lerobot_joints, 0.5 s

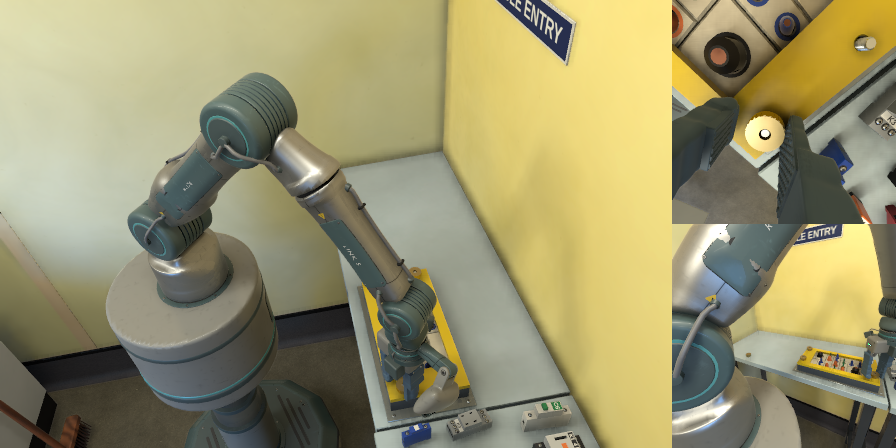R joints 57 38 108 0 33 111, 314 -442 62, 0 0 -100, 21 -98 0, 37. Torso joints 234. Base. Camera 40 -889 973, 27 69 -67, 89 -45 -11
{"j1.pos": 57.2, "j2.pos": 38.4, "j3.pos": 108.4, "j4.pos": 0.0, "j5.pos": 32.9, "j6.pos": 110.6, "grip.pos": 41, "t1.pos": 234.3, "forward.pos": 0.0, "left.pos": 0.0, "turn_left.pos": 0.0}

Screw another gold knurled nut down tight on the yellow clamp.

{"j1.pos": 53.2, "j2.pos": 33.1, "j3.pos": 113.7, "j4.pos": -0.2, "j5.pos": 33.0, "j6.pos": 94.2, "grip.pos": 45, "t1.pos": 234.4, "forward.pos": 0.2, "left.pos": 0.1, "turn_left.pos": 0.0}
